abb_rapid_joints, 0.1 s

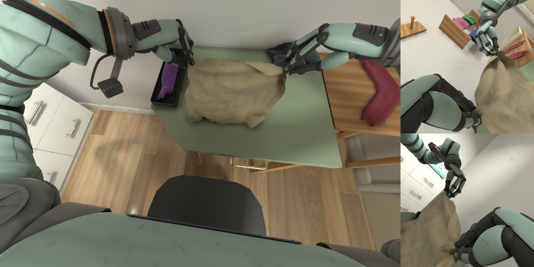R joints 48 83 -12 131 124 -49 0, 446 -140 984, 17 44 -88, 34 82 47, 0, tips 12 32 105, 18 42 105, 4 44 105. L joints 62 69 -22 140 89 -63 46, 445 75 984, 25 -39 -89, -49 74 -46, 0, tips 13 -32 106, 17 -43 106, 3 -39 106. Torso joints 128. Base. Camera 206 9 1203, 33 8 -94, 13 -99 -4
T_ROB_R: MoveAbsJ [47.9,83.3,-11.9,131.1,123.8,-49.0,0.1], vmax, fine, tool0;
T_ROB_R: g_MoveTo 0.0;
T_ROB_R: Set_thumb [12.3,31.9,104.6];
T_ROB_R: Set_index [17.9,42.4,105.4];
T_ROB_R: Set_middle [3.8,44.5,104.8];
T_ROB_L: MoveAbsJ [62.3,68.7,-21.8,140.0,88.6,-63.2,45.5], vmax, fine, tool0;
T_ROB_L: g_MoveTo 0.0;
T_ROB_L: Set_thumb [13.4,-31.9,105.5];
T_ROB_L: Set_index [17.0,-43.1,105.7];
T_ROB_L: Set_middle [3.1,-39.3,105.6];
Set_torso [128.0];
Set_base [0.0,0.0,0.0];

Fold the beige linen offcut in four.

T_ROB_R: MoveAbsJ [50.2,80.5,-16.5,128.3,119.3,-49.3,0.4], vmax, fine, tool0;
T_ROB_R: Set_thumb [13.9,45.8,99.5];
T_ROB_R: Set_index [17.0,33.9,101.9];
T_ROB_R: Set_middle [3.2,42.1,103.7];
T_ROB_L: MoveAbsJ [61.5,66.3,-24.3,136.5,86.1,-62.8,43.0], vmax, fine, tool0;
T_ROB_L: g_MoveTo 0.2;
T_ROB_L: Set_thumb [13.9,-49.4,99.1];
T_ROB_L: Set_index [16.5,-32.7,102.0];
T_ROB_L: Set_middle [3.9,-34.1,102.8];
Set_base [0.0,0.2,0.0];
